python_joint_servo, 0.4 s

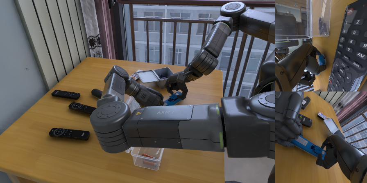R joints 103 24 -107 124 47 -89 113, 439 -45 24, 0 0 -100, 99 -12 0, 12, tips 17 28 107, 18 65 108, 7 44 65, -10 41 58, -22 41 52. L joints 86 29 -88 76 130 -92 -157, 449 59 12, -8 -65 -76, 99 -12 0, 20, tips 14 -22 124, 14 -70 125, 7 -45 62, -10 -43 56, -22 -42 51. Torso joints 173. Base. Camera 51 587 573, 57 -59 -58, -74 -67 -5
right.servo_j([1.791, 0.414, -1.874, 2.165, 0.828, -1.546, 1.967])
right.gripper.move(0.012)
right.move_thumb(0.017, 0.028, 0.107)
right.move_index(0.018, 0.065, 0.108)
right.move_middle(0.007, 0.044, 0.065)
right.move_ring(-0.010, 0.041, 0.058)
right.move_little(-0.022, 0.041, 0.052)
left.servo_j([1.492, 0.511, -1.537, 1.321, 2.276, -1.607, -2.741])
left.gripper.move(0.020)
left.move_thumb(0.014, -0.022, 0.124)
left.move_index(0.014, -0.070, 0.125)
left.move_middle(0.007, -0.045, 0.062)
left.move_ring(-0.010, -0.043, 0.056)
left.move_little(-0.022, -0.042, 0.051)
torso.move(0.173)
base.move(0.000, 0.000, 0.000)

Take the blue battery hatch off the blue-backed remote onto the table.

right.servo_j([1.835, 0.627, -1.930, 2.298, 0.786, -1.485, 1.913])
right.gripper.move(0.000)
right.move_thumb(0.017, 0.030, 0.105)
right.move_index(0.018, 0.060, 0.107)
right.move_middle(0.007, 0.045, 0.064)
right.move_ring(-0.011, 0.043, 0.057)
right.move_little(-0.021, 0.041, 0.053)
left.servo_j([1.487, 0.508, -1.542, 1.313, 2.271, -1.607, -2.740])
left.gripper.move(0.006)
left.move_thumb(0.024, -0.063, 0.107)
left.move_index(0.022, -0.031, 0.108)
left.move_middle(0.006, -0.045, 0.062)
left.move_ring(-0.011, -0.042, 0.056)
left.move_little(-0.021, -0.042, 0.050)
